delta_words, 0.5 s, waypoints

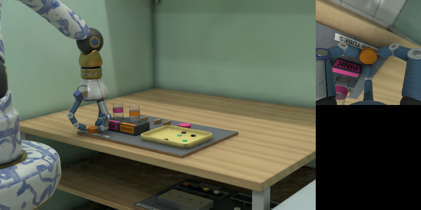R -192 389 1450, -1 100 0, -68 0 73, 43, tips 0 -30 133, 26 15 133, -25 15 132. Base. Camera 406, -1 22 98, 100 3 0

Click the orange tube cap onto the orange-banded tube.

R down 5 tipaway 0 close 6t500506500i496497500m504498500
